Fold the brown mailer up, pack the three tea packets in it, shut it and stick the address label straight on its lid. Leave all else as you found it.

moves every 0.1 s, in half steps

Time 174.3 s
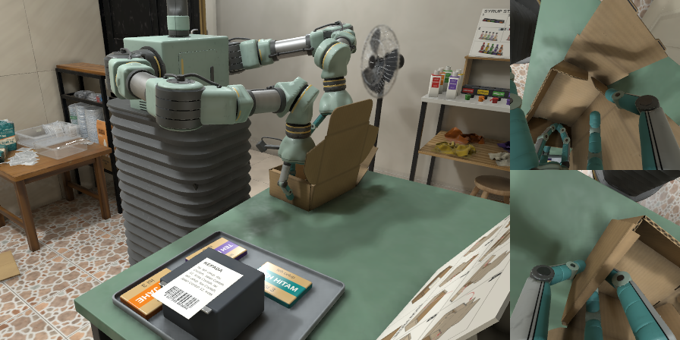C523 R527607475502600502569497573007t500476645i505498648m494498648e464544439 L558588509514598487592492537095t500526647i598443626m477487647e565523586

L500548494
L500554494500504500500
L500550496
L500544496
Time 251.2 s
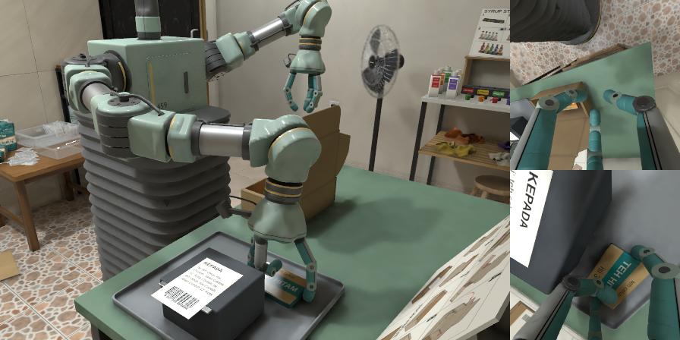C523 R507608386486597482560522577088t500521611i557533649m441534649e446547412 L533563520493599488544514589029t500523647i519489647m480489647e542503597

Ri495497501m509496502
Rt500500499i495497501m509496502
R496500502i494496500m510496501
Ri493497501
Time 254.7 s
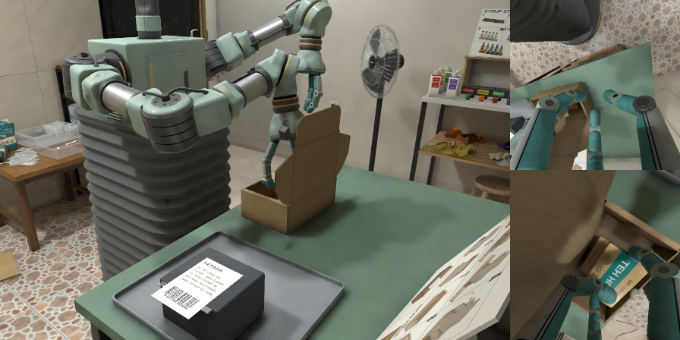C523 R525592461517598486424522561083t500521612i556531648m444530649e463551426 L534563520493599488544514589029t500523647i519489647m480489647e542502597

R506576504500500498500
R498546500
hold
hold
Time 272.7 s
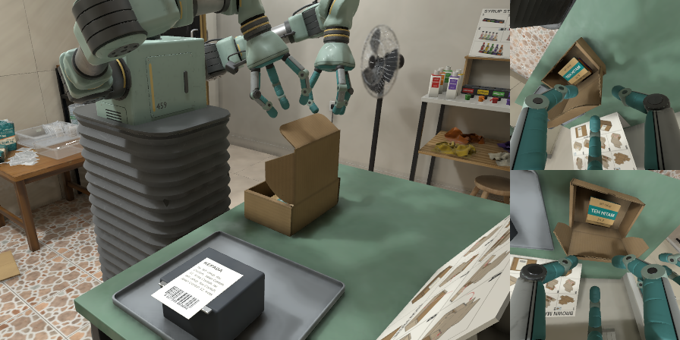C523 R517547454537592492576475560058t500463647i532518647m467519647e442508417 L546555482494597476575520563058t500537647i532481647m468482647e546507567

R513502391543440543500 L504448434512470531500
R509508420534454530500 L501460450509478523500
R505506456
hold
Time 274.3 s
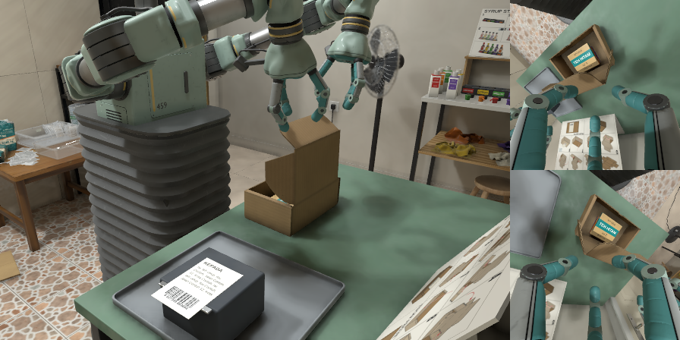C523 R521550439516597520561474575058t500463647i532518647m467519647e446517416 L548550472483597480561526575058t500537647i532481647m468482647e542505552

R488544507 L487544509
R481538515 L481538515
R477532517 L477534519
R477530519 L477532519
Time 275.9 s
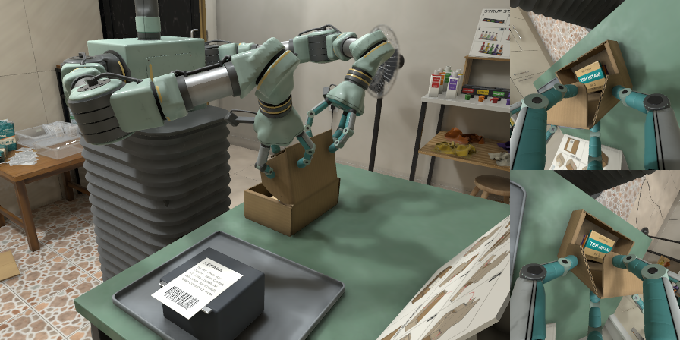C523 R515575444514585552565453560059t500462647i532519647m467519647e438541408 L542575477452585477545547576058t500537647i533482646m468482647e550528559

R499520510559518478500t500501500 L490520499463482554500e513642545
R501518514560522474500i499500500 L490518497461480552500e503646550
R499518516546518467500 L486518501458482537500i498499500e497640554
R487520519519512459500 L479520509457488509500i497499500e492616566
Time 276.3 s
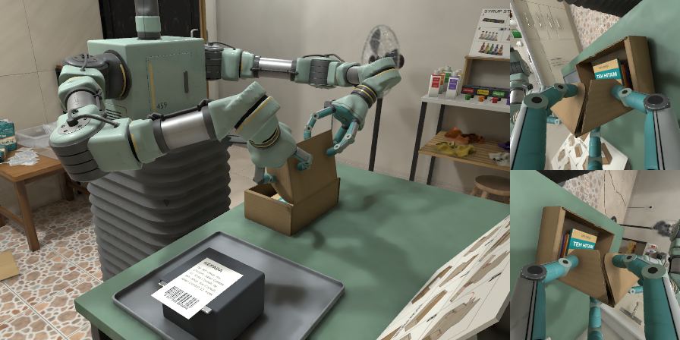C523 R516578446530562572562430535058t500463647i533518647m467519647e429556405 L540578476435562457523570567059t500537646i534482646m468482647e552549566

R477522523489506455500 L473522518461494480500
R472522524465502458500 L471522522467498458500
R472520524452498469500i497499500 L471520522479500447500i496500500
R475516518443498480500i496499500 L477516521494502441500i495501500m501500500
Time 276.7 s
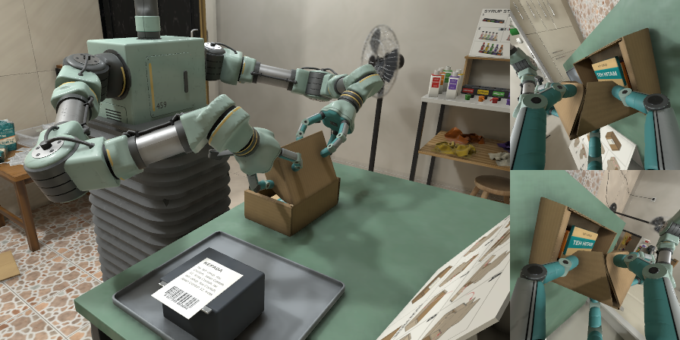C523 R513581448543560567548422540059t500463647i534519647m467519647e419563404 L537581478443561445529578555060t500537646i534481647m467481647e551559578

R479512517438498492500m501500500e500470492 L481512517504502438500
R479510515436502500500e516462495 L481510515512498437500
R481510515434506502500i496498500e528454498 L481510513516494437500i495502500m502502500
R483512515434508502500 L481512513516492437500
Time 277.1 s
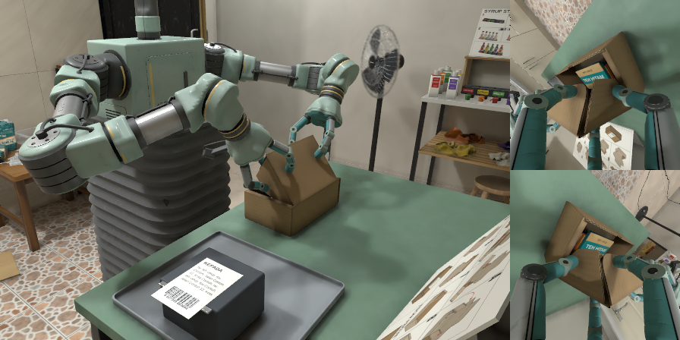C523 R510584451546579541545439566059t500463647i532519647m467519647e420558403 L534584481469579447555560557060t500537647i532480647m467480647e552554581

R483514517434510502500m502499500 L479514513516490437500
R483516517436512500500m503499500 L479518515514488437500i497502499
R483520519436516498500i498498499m503498500 L477520515512484437500m503503499
R481522519436518496500 L477524515510482436500i497503499m504503499
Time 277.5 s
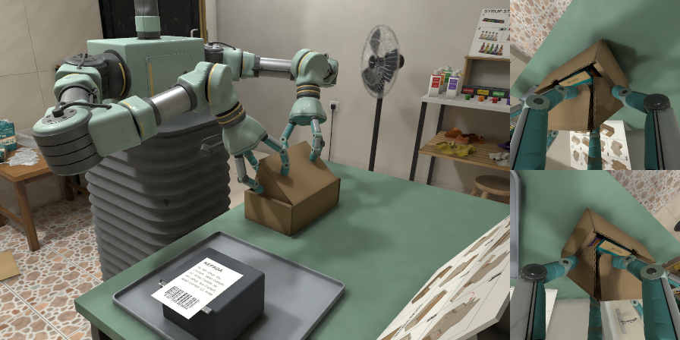C523 R507588452547588509550466580058t500463647i531519647m466520647e427550403 L532588483501588453568534565060t500537647i531481647m466480647e553547577

R483520519444518495500m504498499 L479520513507482444500i498503499
Ri499498499m504497499 L486512507m505504499
Li498502499m506504499
Rm505497499 Lm507504499
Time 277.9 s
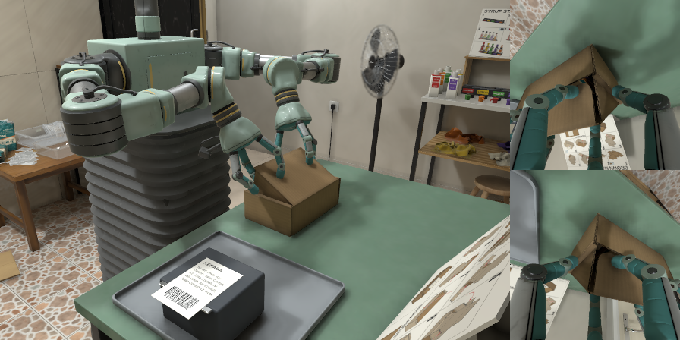C523 R505590454548586485555483582058t500463647i532518646m466519647e436545407 L531590484524587456569517570059t500537647i531482647m465481647e553543569

hold
L498498502500500498500
Rm505498499 Lm508504498
Ri499500500 Li498501499
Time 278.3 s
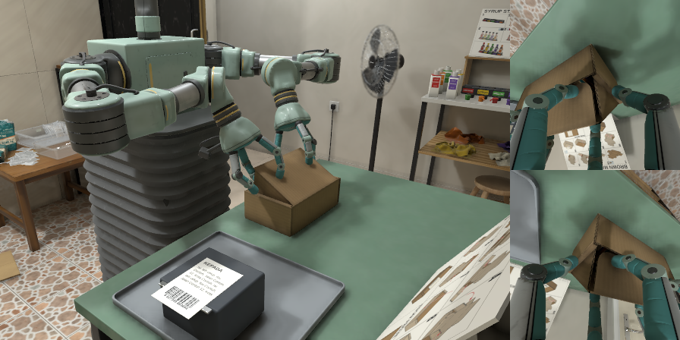C523 R505590454548586484555484582058t500463647i532518646m467519647e436544407 L531590484526586456569515571059t500537647i532482646m466481647e553543569

Rm505498499
Rm505498499 Li498500500m508503498
hold
R498498502503500508500i498500500 L498498504508500506500i497500500
R496496502510502525500m505498499 L496496504521498517500
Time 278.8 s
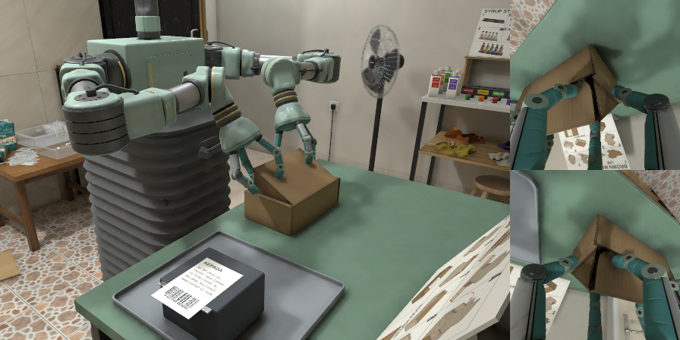C523 R505590454548586484555484582058t500463647i533518647m468519647e436544407 L531590484526586456569515571059t500537647i533482647m467482646e553543569

R496494504520504539500 L496494504534496530500
R496494504527504550500 L496496504544496537500
R496500506531504554500 L496500504546496541500i496500499m507503499
R498508506531502552500i497500500 L496510502546498541500
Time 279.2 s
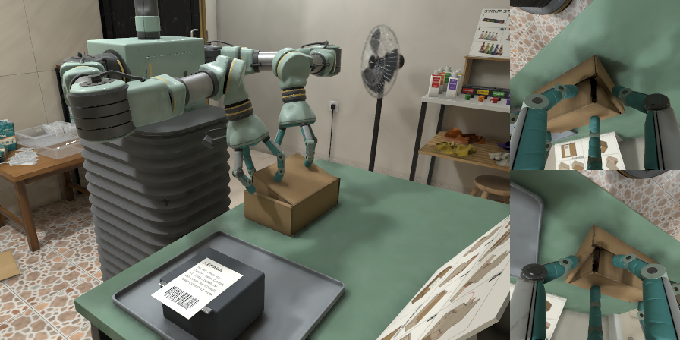C523 R504590454530595492560488579057t500463647i533518647m469519646e439539408 L530590485513595473566512574058t500537647i533482647m468481646e552536564

R498516504525502544500m503498499e531506516 L496516502538498534500e492490459
R498520504518500529500i500501500m501498500e523516513 L496520502526500526500e494506466
R498518502511500517500i501500500m500499500e513518509 L496520502e497516480
Rm499500500e510516505 Li500501500m502502500
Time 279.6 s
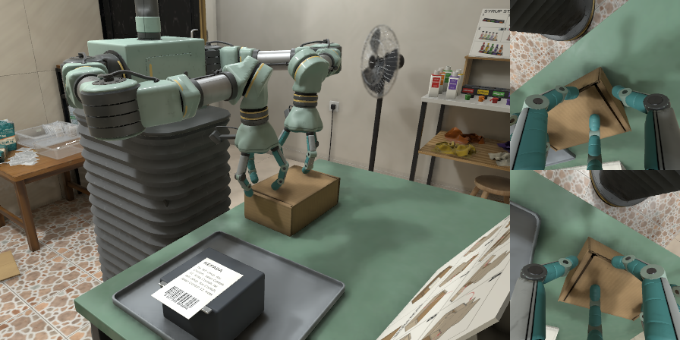C523 R504593455507600506563491577054t500463647i531519647m471517646e443539410 L529593486495600492563509577053t500537647i530481646m473484645e551535558

R498506502m499500500 Li502500501m500501501
Rm498501501 L498502502502500500500m499500501
Rm497502501 Lm498499501
Li501500500m498498501
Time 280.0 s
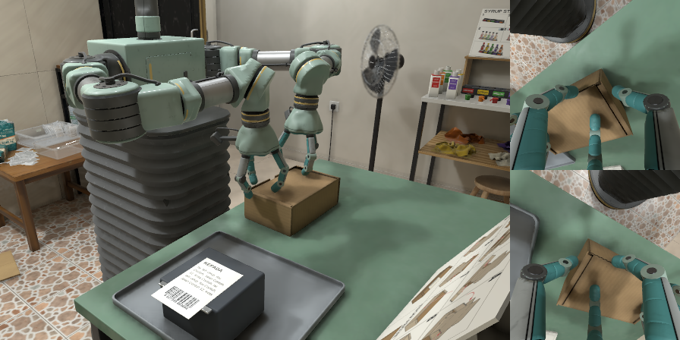C523 R503594455506600507563491577055t500463647i532518647m470517646e443540410 L529594486494600493563509577055t500537647i531482647m472484646e551536558

Rm497502501 Lm497498501
R500486502t500508500i493496500m503498501 L498488500t500495500i496503500m504502501
R500462502t500511500i491495500 L498464500m503502501
R503440490506500496500t500505500i495497500m504498500 L501442510500498500500t500495500i495503500m504502500
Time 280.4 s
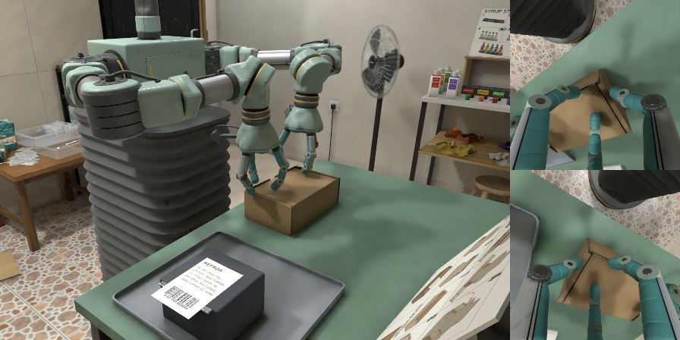C523 R504592455506600507563491577043t500472647i525515647m472516647e443539410 L529592486494600494563508577047t500533647i528484647m474485647e551535558

R510434467521498485500t500504500i496498500m505497500 L506430530498494500500t500495500i495503500m505503500
R518440439540498470500t500502499i497499499m503499499 L513432555498490502500t500495500i495502500m505503500
R525452415555496459500t500507498i492495497m507496497 L517440575498486502500t500495500i495502500m505503500
R532460398563496452500t500501499i498499499m502499499 L523446588498484502500t500495500i495503500m505503500
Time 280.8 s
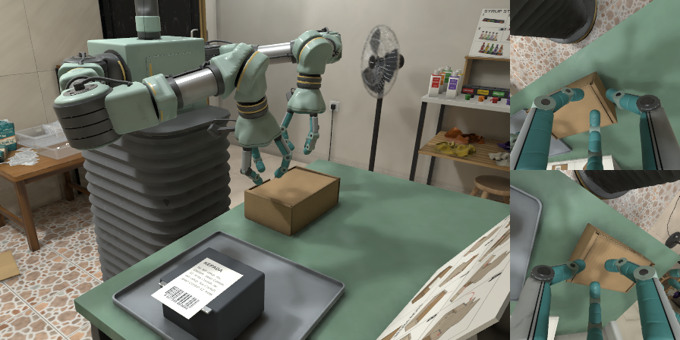C523 R507584449517596523560471575035t500475646i521513646m477513646e434541406 L531583493494600492560510580036t500527647i523486647m479488647e551528565

R537464388567498448500t500504499i495497498m506496498 L524448596498484502500t500495500i496503500m505503500
R537466386569498446500t500497501i503502501m499501501 L526450598496482502500t500495500i495503500m505503500
R537468386570498444500t500498501 L526450600496482502500t500495500i495503500m505503500
R537470388568498444500i503502502 L524450600496482504500t500495500i495503500m505503500
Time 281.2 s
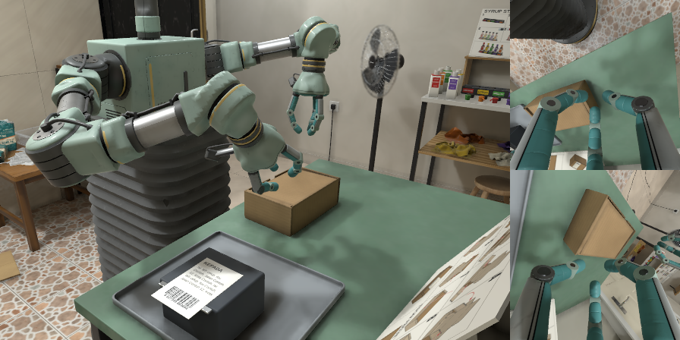C523 R513578432539573556545432557033t500475646i521512646m479512646e423556403 L535575507494599490552512585024t500521647i518490647m485491647e551523582

R537472390568498444500m499501501 L524450598498482504500t500495500i495503500m505503500
R534476406559498450500e546554529 L521456585498486502500t500495500i495503500m505503500
R522484437540500464500e543538525 L514470559500490502500t500495500i495503500m505503500
Lt500495500i495503500m505503500
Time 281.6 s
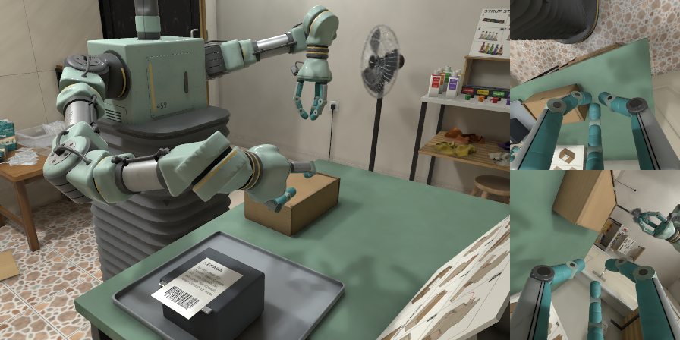C523 R519573417554539575523408531035t500474646i522513647m478513646e426565406 L539569520494599487544514588010t500515647i512493647m491495647e548521597

R503494490 Lt500495500i495503499m506503499
Lt500495500i495503499
Lt500495500i495503500
Lt500495500
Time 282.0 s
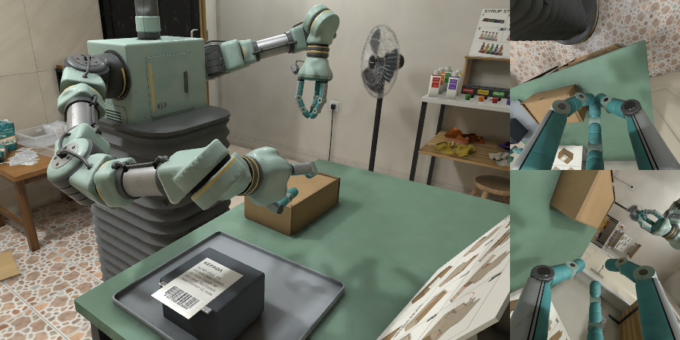C523 R520573416555534576520406528035t500474646i522513647m478513646e427566407 L539568522493599488544514589001t500509647i508496647m494497647e548521598

R498498502 Lt500498499i497501498m503502498 B500498500
Lt500495497i494503496m507504496 B500492500
Li493504496 B500483500
Lt500495498 B499472499
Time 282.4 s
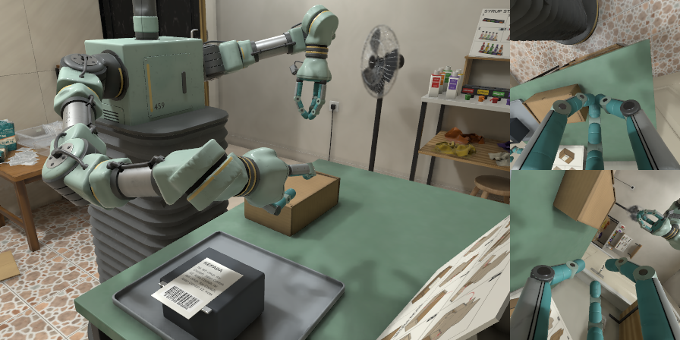C523 R518572414555535576520406528035t500474646i522513647m478513646e425566404 L538568520493599487543514589000t500508647i507496647m495496647e546520596

R492500494502500500500 Li494503497 B499461499
B499452499
B498446499
B498440499
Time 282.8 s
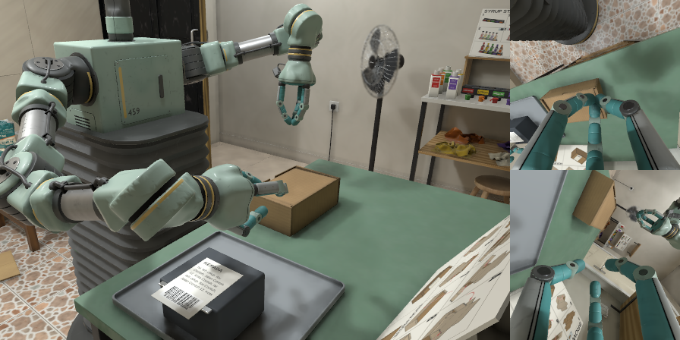C523 R503573395556534576520406527035t500474646i522513647m478513646e413566389 L523568501493599488544514589000t500508647i507496647m495496647e535520580

R498496504 B498435500
B498432500
Lm506504497 B498431499
B498432498
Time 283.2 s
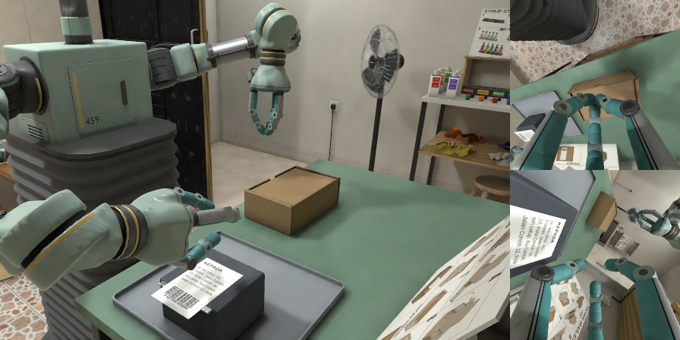C523 R485573372556534576520406528035t500474646i522513647m478513646e395566367 L505568478493599488544514589000t500508647i507496647m494497647e517520558

Lt500496498 B498434499
Li495503497 B499438499
B499444499
B499451499
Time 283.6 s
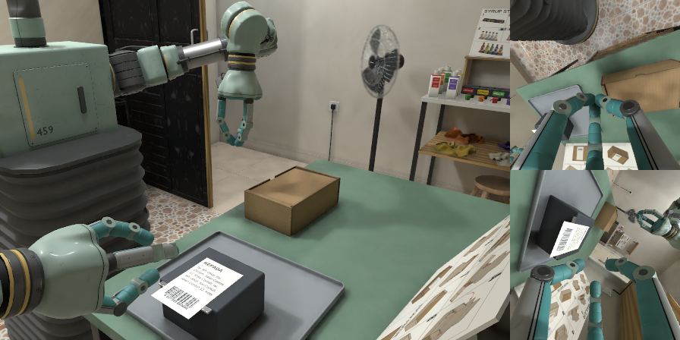C523 R469573351556534576520406527035t500474646i522513647m478513646e379566346 L489568457493599488544513589000t500508647i507497647m495497647e501520536

Lm505504497 B499460500
B499469500
B499479499
B500490500
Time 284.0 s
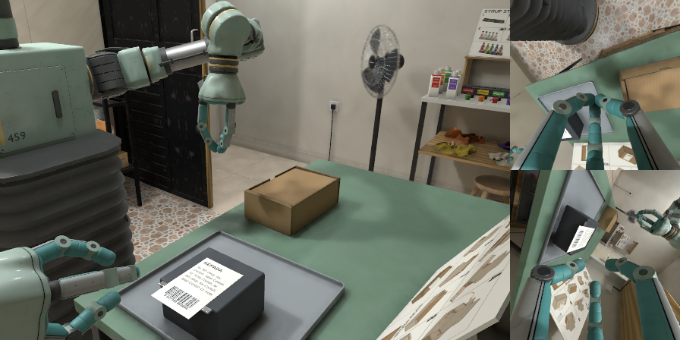C523 R462573343556534576520406527035t500474646i522513647m478513646e370566335 L482568448493599488544514589000t500508647i507497647m494497647e492521526

hold
Lt500496498
Lm505503497
Li495503497
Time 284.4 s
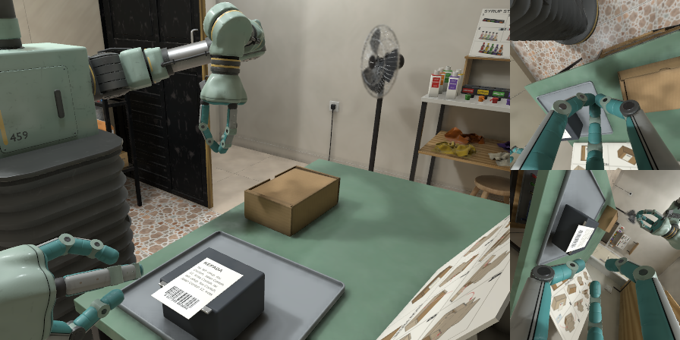C523 R462573343556534576520406528035t500474646i522513647m478513646e370566334 L483568449493599488544514589000t500508647i507497647m494497647e492521525

hold
Lt500497498
hold
hold
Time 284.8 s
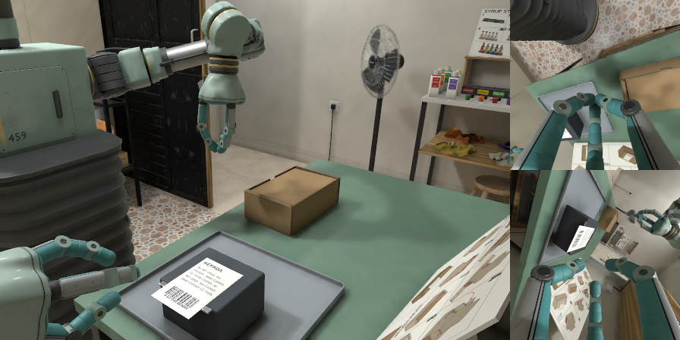C523 R462573342556534576520406527035t500474646i522513647m478513646e369566334 L482568448493599488544514589000t500508647i507497647m495497647e492520525

R505528510e515526515 Lm505503497
R511560517e518546525
R516586525500502500500
R520588527 Li496503497
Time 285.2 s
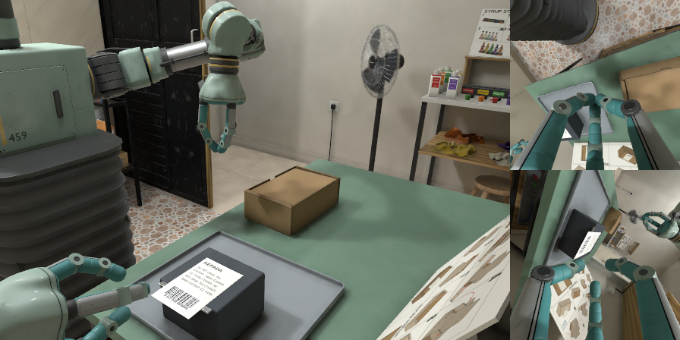C523 R464582345556534575520406527035t500474646i522513647m478513646e371571337 L482568448493599488544514589000t500509647i507497647m495497647e492520525

R522580533
R526566540
R527544544
R529524544
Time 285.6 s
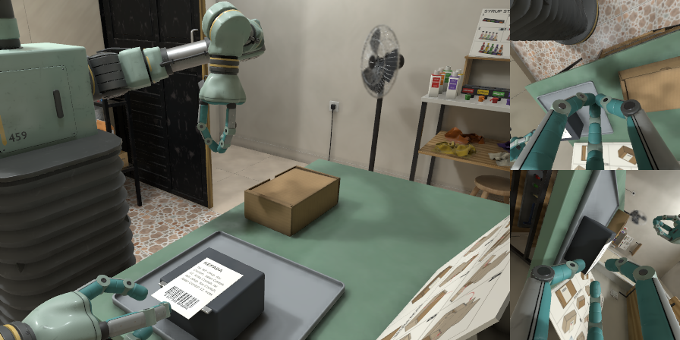C523 R468592351556534575520406527035t500474646i522513647m478513646e373578341 L482568448493599488544514589000t500509647i508497647m495497647e492520525

R526510540
R522504535
R520500531
R518498529
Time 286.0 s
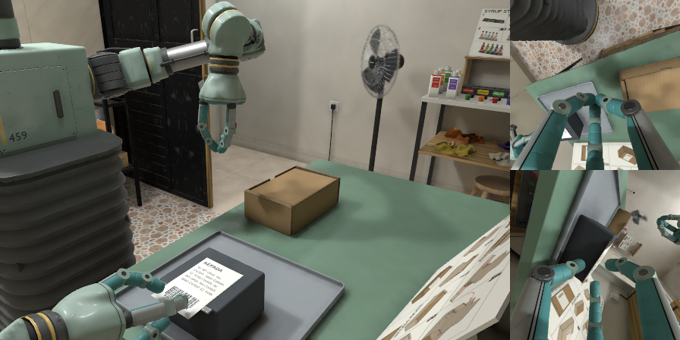C523 R472593356556534575520406527035t500474646i522513647m478513646e376580343 L482568449493599488544514589000t500509647i508497647m495497647e492520525

Lm504502497
R505498512 Lt500497498
hold
hold
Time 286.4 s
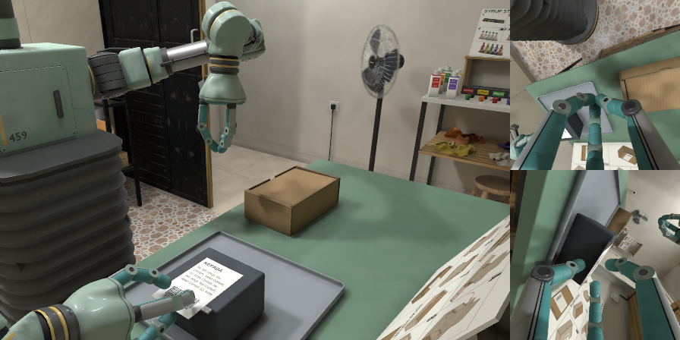C523 R474593358557534575521406527035t500474646i522513647m478513646e377581344 L482568449493599488544514589000t500509646i507497647m494497647e492520525

hold
Rt500503500i496497500m503498500
Rt500504500m504497500
Rt500504500i495497500
Rt500504500i495497500m504497500
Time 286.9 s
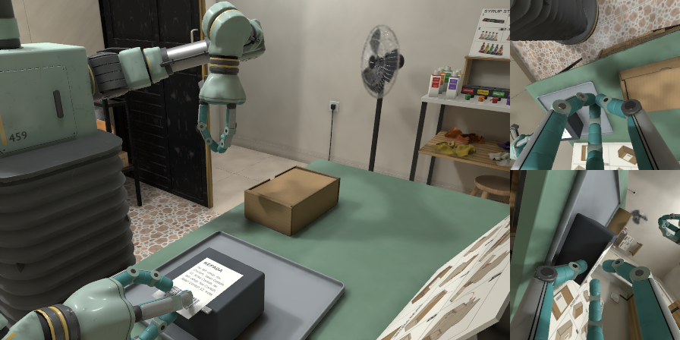C523 R474593358557534575521406527026t500479646i518510647m481511646e377581344 L482568449493599488544514589000t500509646i507497647m494497646e492520525

Rt500504500i495497500m504498500
Rt500504500i495497499m504498500
Rt500504500i495497499m504498500
Rt500504500i495497500m504498500
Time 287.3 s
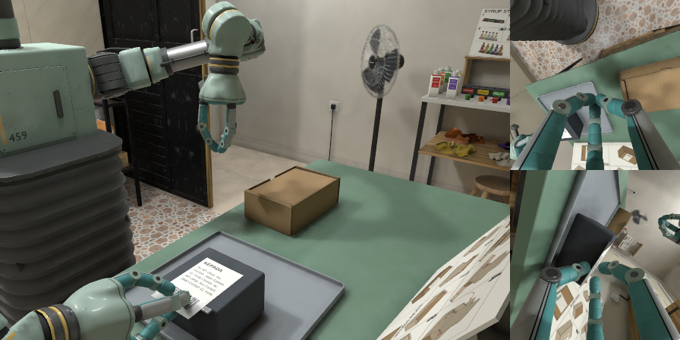C523 R474593358557534575521406527016t500483646i513507646m485509647e377581344 L482568449493599488544514589000t500509646i507497647m494497646e492520525

Rt500504500m504498500
Rt500504500i496498500m504497500
Rt500504500i495497500m504497500
Rt500504500i495497500m505497500
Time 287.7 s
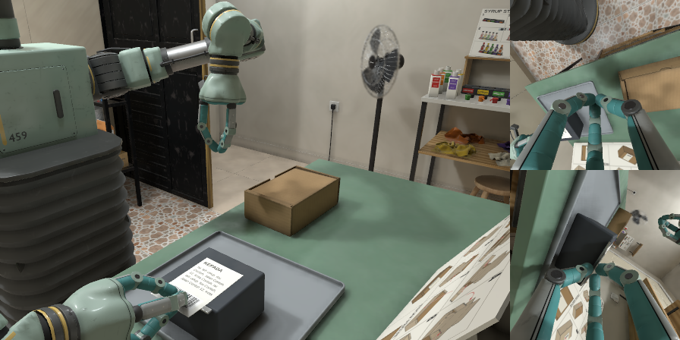C523 R474593358557534575521406527004t500489646i507504647m490505647e377581344 L482568448493599488544514589000t500509646i507497647m494497646e492520525

Rt500504500i495497500m505498500
Rt500499500m505497500
Rt500503499i495497497m504498498
Rt500508496i489493492m510494493
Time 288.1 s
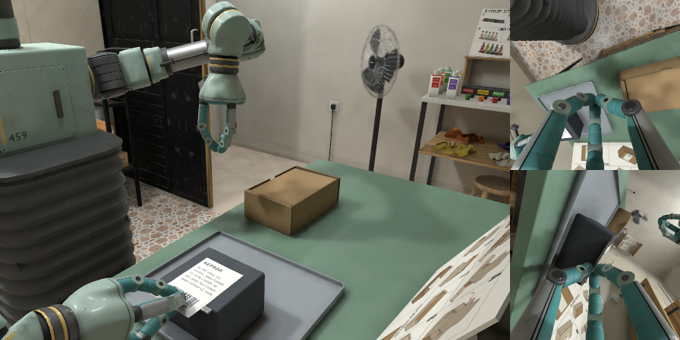C523 R474593358557534575521406527001t500489647i506504648m493504647e377581344 L482568448493599488544514589000t500509646i507497647m494497646e492520525

Rt500513493i483490488m515492489
Rt500513492i483489487m516491488
Rt500513493i482489488m516491489
R498502500
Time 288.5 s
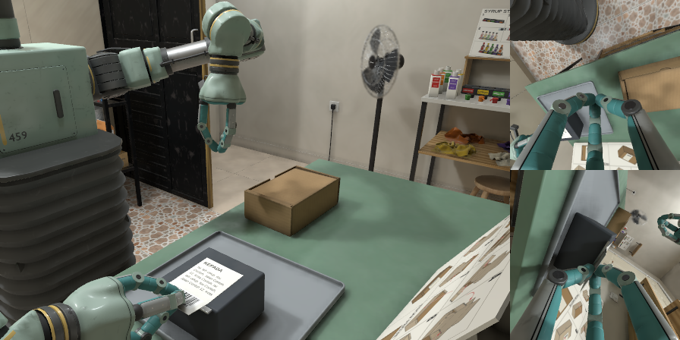C523 R474593358557534575520406527000t500491646i505504647m494504646e377581344 L482568449493599488544514589000t500509646i507497647m494497646e492520525

Ri483489488
hold
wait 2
R498504500
hold
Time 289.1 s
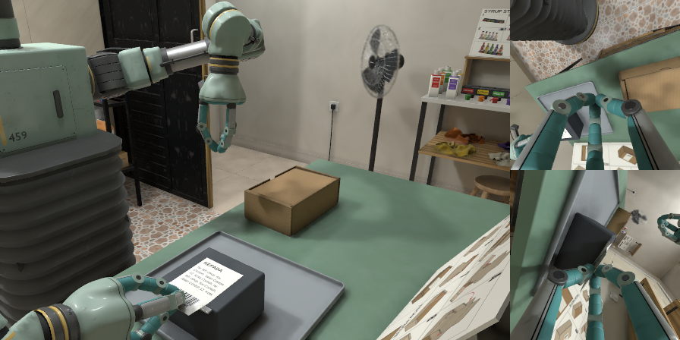C523 R474593358557534575520406527000t500491646i505504647m494504646e377581344 L482568449493599488544514589000t500509646i507497647m494497646e492521525

hold
hold
hold
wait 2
R498494500
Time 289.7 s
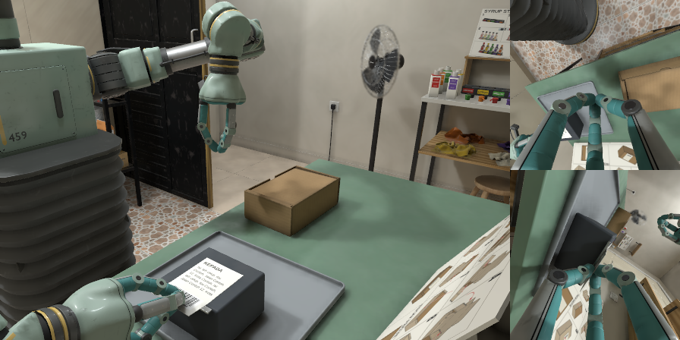C523 R474593358557533575520406527000t500491646i505504647m494504646e377581344 L482568449493599488544514589000t500509646i507497647m494497646e492521525

R498486500
R498476500
R496472500
R496466500
